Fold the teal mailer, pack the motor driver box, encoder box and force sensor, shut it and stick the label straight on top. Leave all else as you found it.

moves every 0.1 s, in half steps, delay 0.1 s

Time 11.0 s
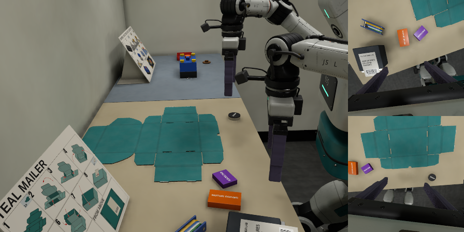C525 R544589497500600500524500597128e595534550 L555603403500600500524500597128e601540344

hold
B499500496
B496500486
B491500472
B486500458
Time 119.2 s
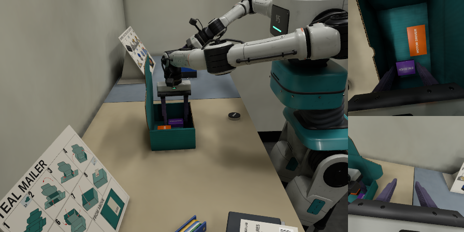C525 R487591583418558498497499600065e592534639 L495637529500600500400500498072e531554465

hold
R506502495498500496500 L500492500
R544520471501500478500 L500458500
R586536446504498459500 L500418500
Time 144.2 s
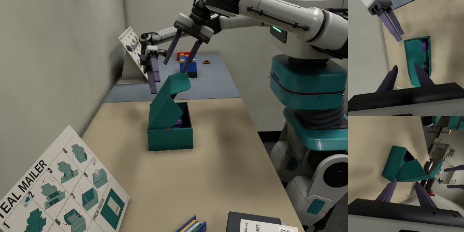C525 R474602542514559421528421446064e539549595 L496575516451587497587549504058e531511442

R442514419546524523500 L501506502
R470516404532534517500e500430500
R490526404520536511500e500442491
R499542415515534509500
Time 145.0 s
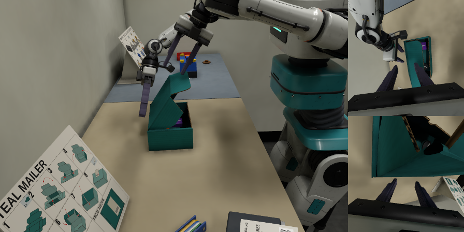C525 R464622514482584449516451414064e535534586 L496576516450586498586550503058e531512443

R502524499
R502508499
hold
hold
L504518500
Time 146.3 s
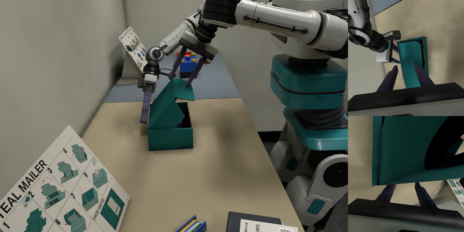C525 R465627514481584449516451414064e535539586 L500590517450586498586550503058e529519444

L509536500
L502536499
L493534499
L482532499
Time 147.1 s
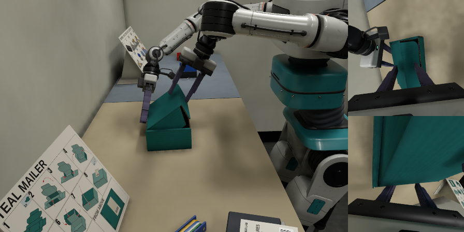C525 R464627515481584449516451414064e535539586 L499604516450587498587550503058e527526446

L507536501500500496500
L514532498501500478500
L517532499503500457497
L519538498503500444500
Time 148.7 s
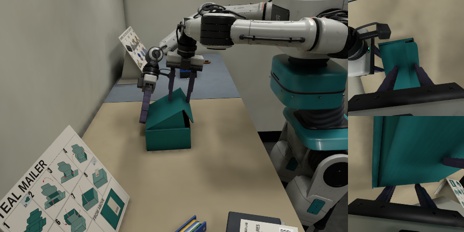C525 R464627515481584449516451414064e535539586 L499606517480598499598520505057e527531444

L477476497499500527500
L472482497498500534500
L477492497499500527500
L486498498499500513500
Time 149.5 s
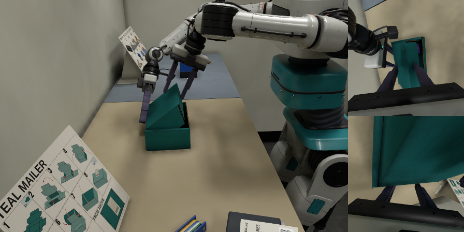C525 R464627515480584449516451414064e535539586 L495601517458591498591542504057e527526444

L497532497500502509500
L498540496500500511500e499508507
L501538497500500509500e499510507
L504536498499500507500
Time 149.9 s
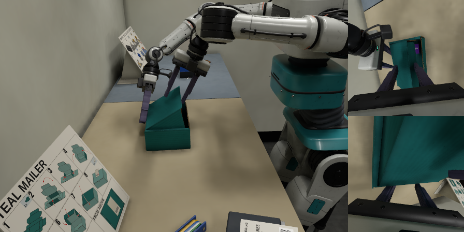C525 R464627515480584449516451414064e535539585 L495606517454589499589546503057e527528445

L508536499498500501500
L515528500499500478500
L522522499502500455500
L522522501502500442500
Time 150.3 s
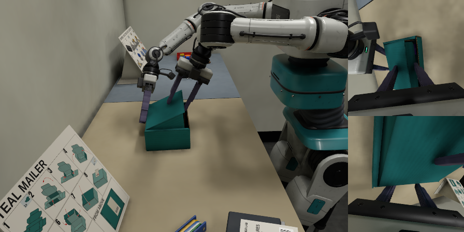C525 R464627515480584449516451414064e535539586 L498613517458591498591542503058e527532445

L520522500503500439500
L514526502503500448500
L509530500503500462500
L505520502502500479500
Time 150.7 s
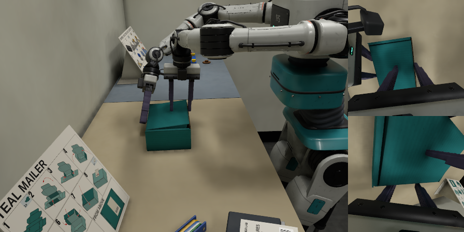C525 R464627515481584449516451414064e535539586 L501617517497600500600503504056e526539446

hold
hold
hold
L504510500500500496500
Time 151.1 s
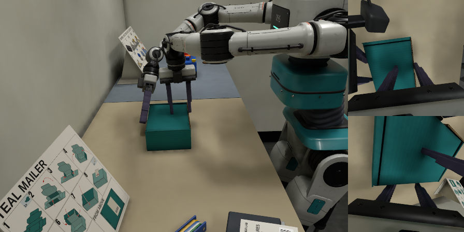C525 R464627515480584449516451414064e535539586 L501619517505600500600495504056e527541448

hold
hold
R496456511499504498500 L503510501500500496490
R494412525501506497500
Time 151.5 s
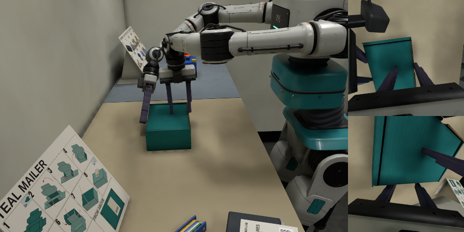C525 R464627515480584449516451414064e535539586 L501619517505600500600495504056e527541448

R501400546
R512410560
R515410568
R513416564 L504504500
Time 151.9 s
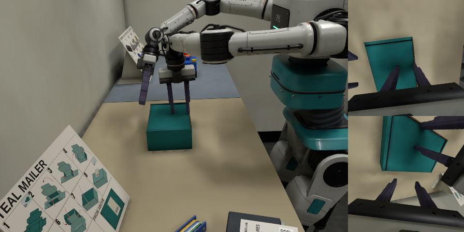C525 R464608524479584450513452414064e539526594 L501619517505600500600495504046e527542448

R509448540 L504474500
L504442500e498466496
L501420502e500450500
L500424500e501458502
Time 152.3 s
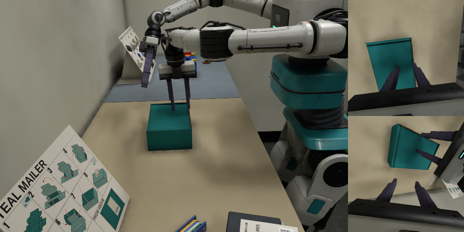C525 R467596533480584450513451414064e544520602 L501613517506600500600494504046e526538447

L500454500
hold
L500498500
R500500500
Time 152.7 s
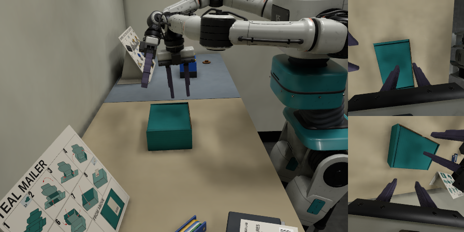C525 R466596533480584450513451414064e544520601 L501602517507600501600493504046e527533447

hold
hold
B496500505
B483500519
L501500497 B467499537
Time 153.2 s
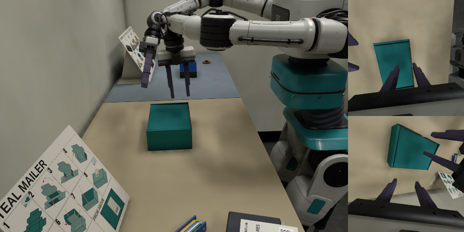C525 R467596532480584449514451414064e544520601 L502602516507600501600493504046e527533447

R506496495 B456498549
R505496496 B455498550
L500500500 B463499541
B479499524
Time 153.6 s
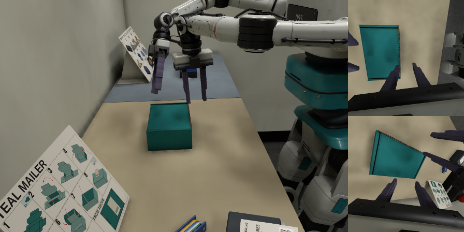C525 R482596511487584447525451416064e548520591 L518602501507600502598493517046e552533436

L496502502
R495504504 L495504504
hold
hold
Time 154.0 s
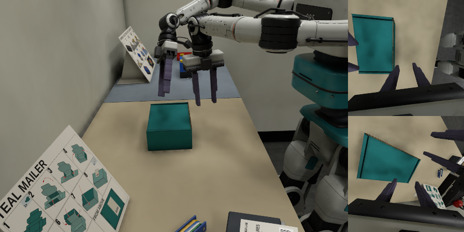C525 R486596506489584447528451417064e550520588 L523602497506600502597493521046e560533433

hold
hold
hold
L480520461517488508500
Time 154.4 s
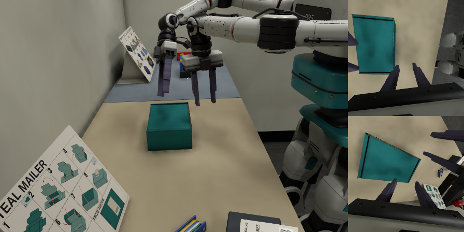C525 R486596506489584447528451417064e550520588 L523602497507600502597493521046e560533433

L462538421533478516500
L454540398538474522500
L456530397534472527500
L462520395526472528500e577522373
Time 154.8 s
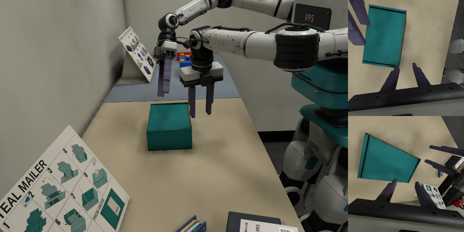C525 R486596506489584447528451417064e550520588 L516608483495598521594498533046e566539410

L465514388519472529500
L469506382514474531500
L475500380510476533500
L481494379506478532500
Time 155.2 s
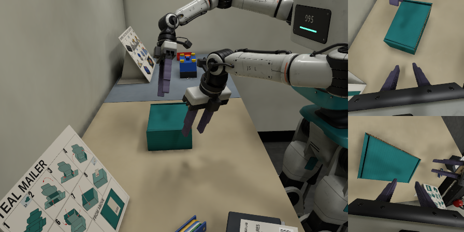C525 R486596506489584447528451417064e550521588 L509612459468589532584512553046e584544385

L487490379501480532500
L494484378498484534500e599494447
L498476378494486536500
L503470380490490535500
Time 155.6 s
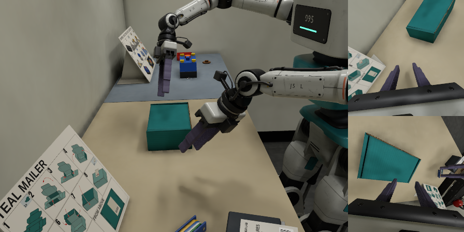C525 R486596506489584447528451417064e550521588 L506609432442577527570530564046e606545371

L509466382486494537500
L513460382482498539500
L518456384479502540500
L527456389474510540500
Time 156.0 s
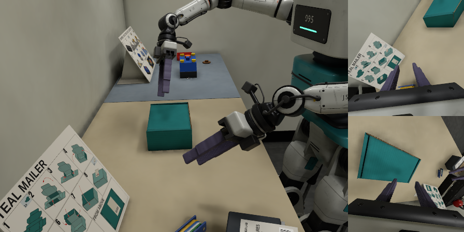C525 R486596506489584447528451417064e550521588 L507602406421559517555555563046e627544365

L534462399472516536500
L528480435480514524500
L516494471492508510500e520488500
L505496487495504504500e506488499
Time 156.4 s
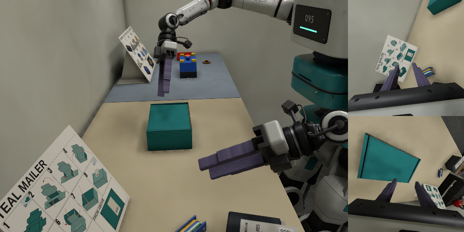C525 R486596506489584447529451417064e550521588 L514594386410540516543577547046e644540365

L502494479494502505500e507494501
L504498480495502504500e507498501
L507500486497504503500e507496501
Re499500498 L509502491496506502500e497478499
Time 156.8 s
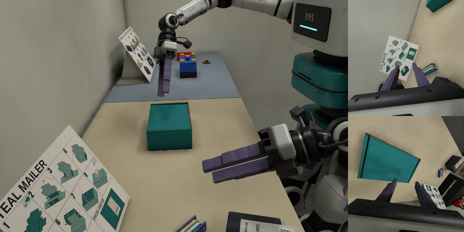C525 R486596506489584447528451417064e550520588 L515593382409538516541581543046e645539365

Re499500498 L509502491495508502500e496476500
Re502500499 L509502491495506504500e496476500
L508500488497504503500
L508500488495504504500
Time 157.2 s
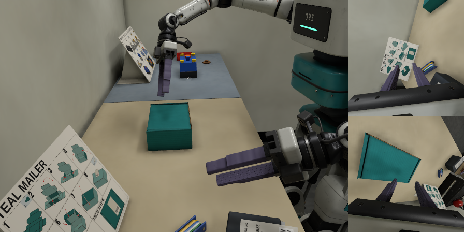C525 R486596506489584447528451417064e550520588 L517594380409536519541583539046e646537365

L508498488495504504500
L508498488495504504500
L508500488495504504500
L508502488495504504500
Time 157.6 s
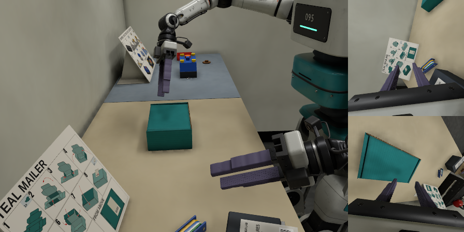C525 R486596506489584447528451417064e550520588 L518593377408534521540585535046e646534365

L508502488497504503500
L526510471490512507500
L554524445482524513500
L580538434480530513500
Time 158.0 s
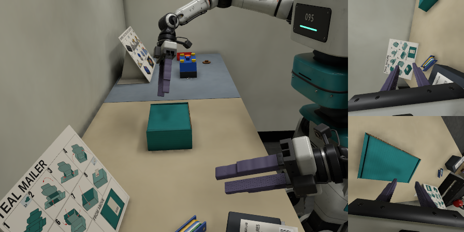C525 R486596506489584447528451417064e550520588 L522594373408532524538588528046e646532365

L590548438481532511500
L593550448484530507500
L596554455486530504500
L596552464487530501500
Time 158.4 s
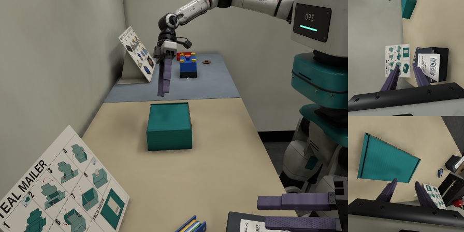C525 R486596506489584447528451417064e550520588 L540604360413529540534594507046e646535365

L591546473489528500500
L565532484492520501500
L533518492496510500500
L510508498
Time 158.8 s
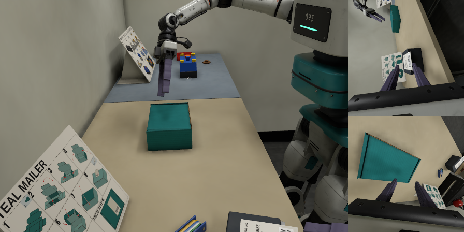C525 R486596506489584447528451417064e550520588 L559613353422532554533594492046e644543365

L500502500500502500500
hold
hold
L497500503
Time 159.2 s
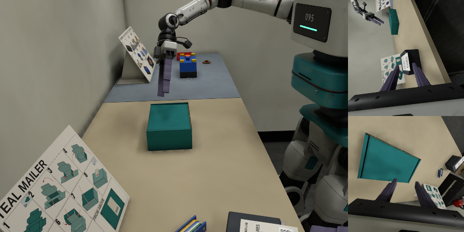C525 R486596506489584447528451417064e550520588 L560614353423533555533594491046e644545365

L483506512
L470512520
L463514525
L465514524
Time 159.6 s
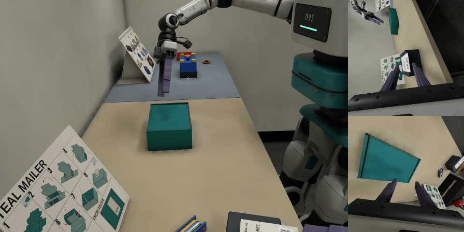C525 R486596506489584447528451417064e550520588 L557615355423532555533594491046e643546365

L479510516
hold
hold
hold
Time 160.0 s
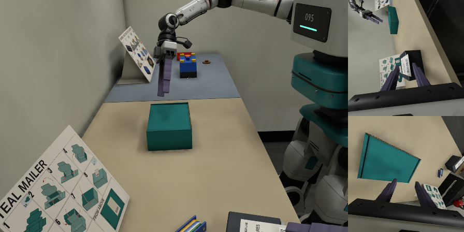C525 R486596506489584447528451417064e550520588 L552617359423532555533594491046e642548365

L500500500500500500460
L500500500500500500460
L500500500500500500460
hold
L500500500500500500475
hold
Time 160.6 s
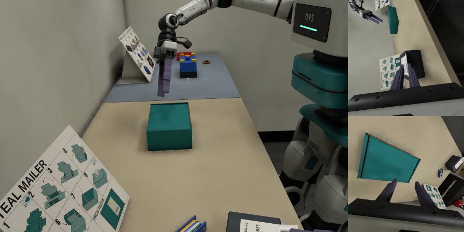C525 R486596506489584447528451417064e550520588 L552617359423533555533594491004e643548365

hold
hold
L505488498
L515466495
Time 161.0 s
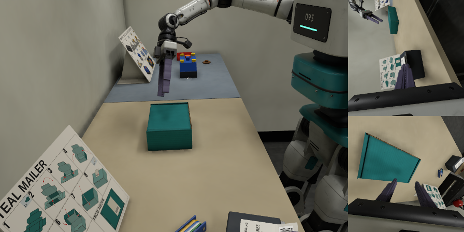C525 R486596506489584447528451417064e550520588 L552617359423533555533594491000e643548365

L522450495
L514442498
L506442499
L504442498
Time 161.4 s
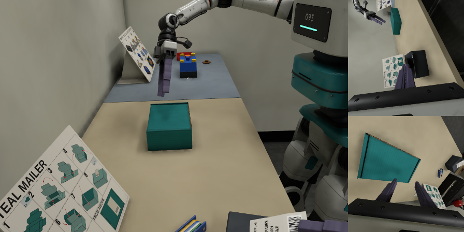C525 R486596506489584447528451417064e550520588 L555608358423533555533594491000e645538365

L502454499
L500478500
L500494500
hold
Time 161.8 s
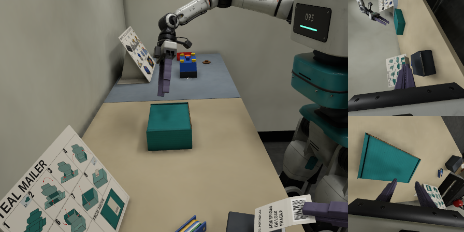C525 R486596506489584447528451417064e550520588 L556599358423533555533594491000e647530365

hold
R486512557531516495466 L479496551500498500500
R471524612559530491500e497460455 L460490601500496500500
R466520625567534494500e492484453 L454488622497494497500
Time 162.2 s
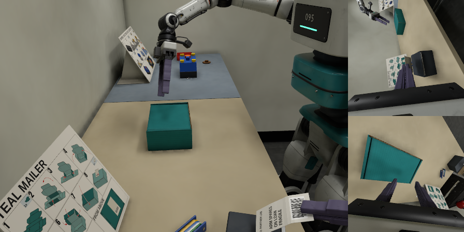C525 R485597511489589455524459412064e550518586 L554598362423532555533594491000e647528366

R471520612560532497500e487504457 L454488622494494496500
R480512573539522500500e491506471 L455488621495494494500
R491506535520510500500e493508485 L455490619494494492500
Re498506495 L455492621494494492500
